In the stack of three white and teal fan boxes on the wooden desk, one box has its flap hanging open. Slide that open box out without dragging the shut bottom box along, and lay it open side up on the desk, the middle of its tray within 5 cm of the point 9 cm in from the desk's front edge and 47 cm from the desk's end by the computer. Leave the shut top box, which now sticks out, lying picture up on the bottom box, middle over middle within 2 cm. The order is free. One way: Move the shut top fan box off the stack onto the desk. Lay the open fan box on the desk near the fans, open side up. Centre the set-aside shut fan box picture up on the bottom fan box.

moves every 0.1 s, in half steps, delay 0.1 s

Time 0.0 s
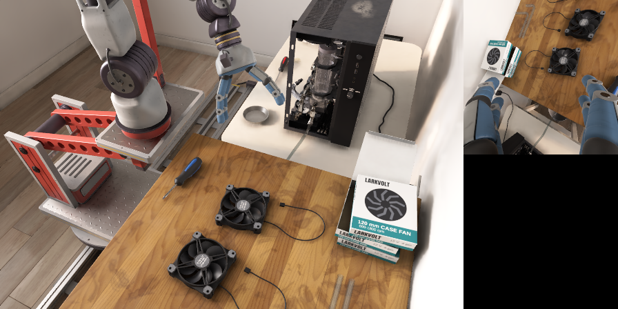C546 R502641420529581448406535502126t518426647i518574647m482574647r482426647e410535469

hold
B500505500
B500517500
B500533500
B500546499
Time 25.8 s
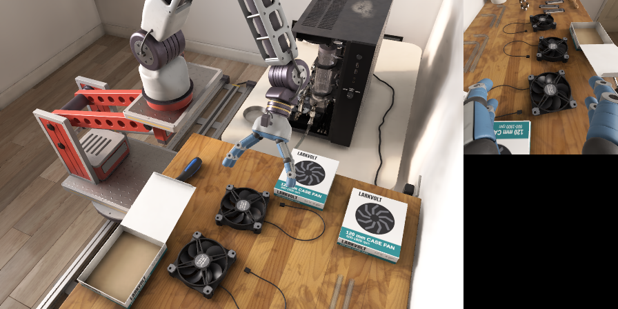C546 R514672397468565432410500543126t518418642i518582642m482582642r482418642e485553467

R597506545
R596506545502500499500
R586506540
R574504533
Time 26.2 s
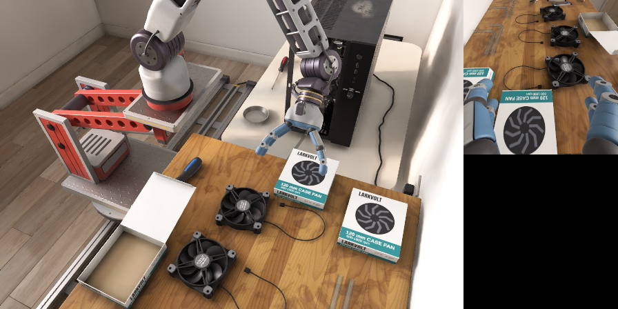C546 R532673406468566432410500543126t518418642i518582642m482582642r482418642e496559472

R557504526
R540502519
R521500508
R506500502
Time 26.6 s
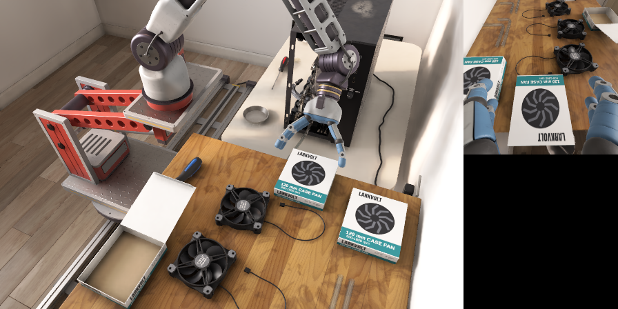C546 R541673410468566432410500543126t518418642i518582642m482582642r482418642e501562474

hold
R500500500
R500502500t500499499i500501499m500501499r500499499
R499514498
R498528493
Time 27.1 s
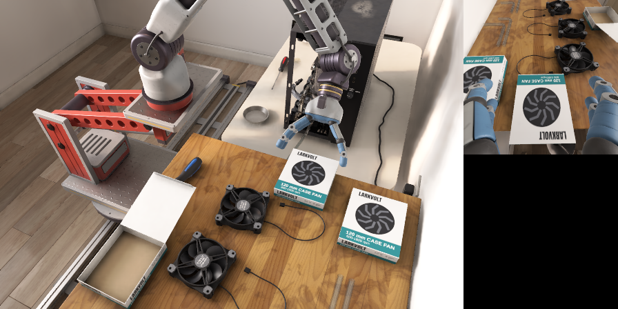C546 R541674410468566432410500543126t518417641i518582641m482582642r482418642e502562473

R496542491i500501500
R496552491
R496558493500498500500
R497554495
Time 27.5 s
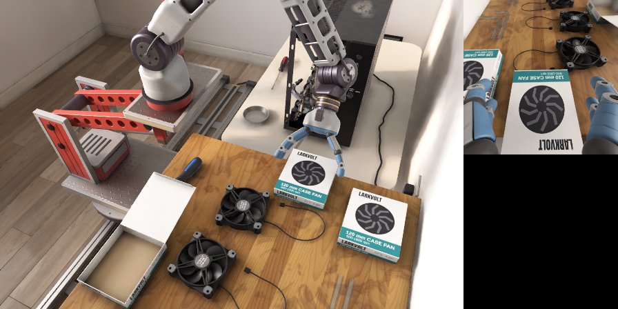C546 R540686408468566432409500542126t518417641i518583641m482583641r482418641e507568470

R499542498
R501532498
R500516500
R500506500
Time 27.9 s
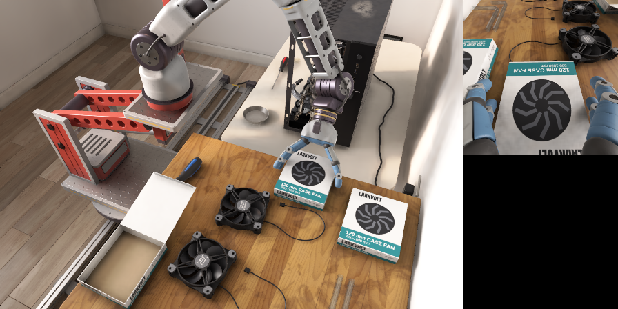C546 R540692407469566432409500542126t518417641i518583641m482583641r482417641e510572469

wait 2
Rt500501501i500498501m500499501
Rt500505504i500494504m500495503r500504503
Rt500508505i500491505m500492505r500507505
Rt500511504i500489504m500489504r500511505
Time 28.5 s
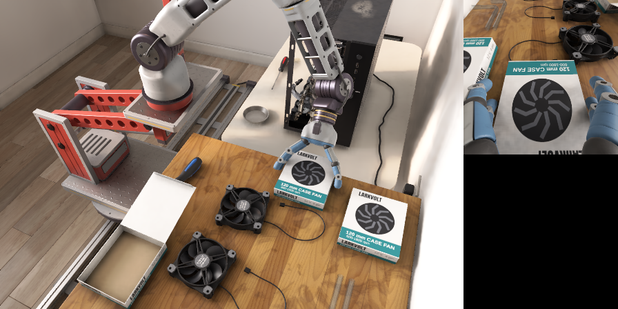C546 R540692407469566432409500542126t518420643i518581643m482581643r482419642e510572469

Rt500504502i500494503m500495503r500506503
Ri500497501m500501499r500501500
Ri500498500
Rt500501500i500498500
